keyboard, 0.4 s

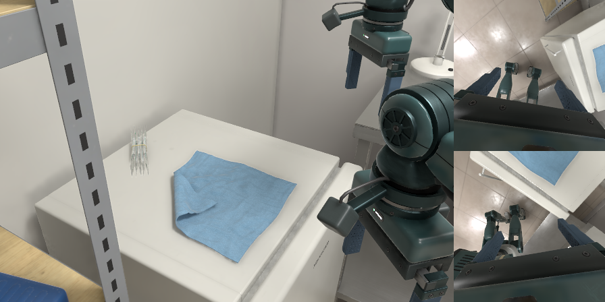R 251 326 686, -1 100 -2, -23 2 97, 110. L 171 381 318, 0 100 0, -25 0 97, 110. Camera 614, 0 54 84, 100 0 0

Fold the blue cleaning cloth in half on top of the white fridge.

R> a22 f5 w25 k7 e8 j1
